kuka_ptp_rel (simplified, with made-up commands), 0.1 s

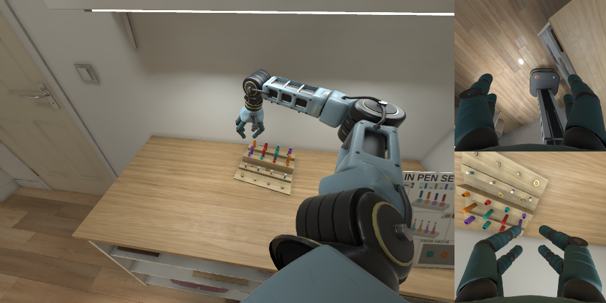R joints 124 86 -122 91 -97 83 139, 459 -544 209, 16 -15 -98, 69 73 0, 26, tips 19 -21 131, 19 21 131, -19 21 131, -19 -21 131. L joints 116 43 -101 87 -71 98 -47, 509 214 325, 0 0 -100, 0 -100 0, 112, tips 19 66 131, 19 -66 131, -19 -66 131, -19 66 131. Torso joints 715. Base. Head -46 41. Camera 112 -62 623, 52 -54 -66, -72 -70 0

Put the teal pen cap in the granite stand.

R: PTP_REL {A1 -1.08, A2 0.65, A3 -0.02, A4 -2.08, A5 -0.61, A6 -1.56, A7 -0.31}
R: GRIP(26.4)
